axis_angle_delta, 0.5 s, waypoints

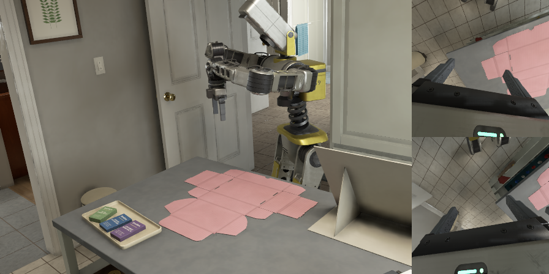R 314 -134 1131, 0 0 -100, 0 100 0, 110. L 389 107 1097, 0 0 -100, 0 100 0, 110. Base. Camera 792 1762 1561, -19 -93 -31, -97 23 -9

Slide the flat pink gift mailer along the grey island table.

right position: 0.0 0.0 0.0; rotation: 0.43 -0.89 -0.10 0.1
left position: 0.0 0.0 0.0; rotation: 0.91 0.37 -0.20 0.1
base: 0.2 0.0 16.9
